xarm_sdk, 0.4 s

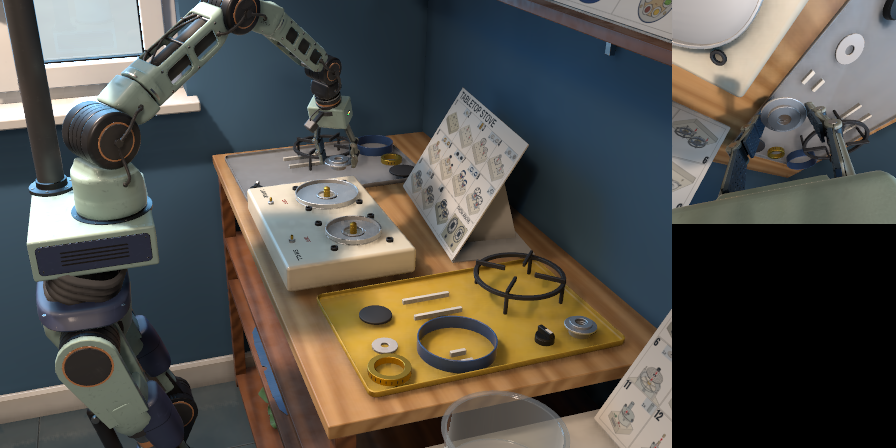R 602 407 924, 21 28 -94, -81 59 0, 73. Base. Camera 47 -1409 1667, 26 86 -44, 96 -29 -1
arm.set_servo_cartesian([602.4, 406.9, 923.5, -179.7, 20.6, -126.2])
arm.set_gripper_position(447)
base.move(0.0, 0.0, 0.0)

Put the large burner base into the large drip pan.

arm.set_servo_cartesian([561.9, 322.8, 962.4, -179.9, 20.3, -137.7])
arm.set_gripper_position(388)
base.move(-0.1, -0.2, 0.0)
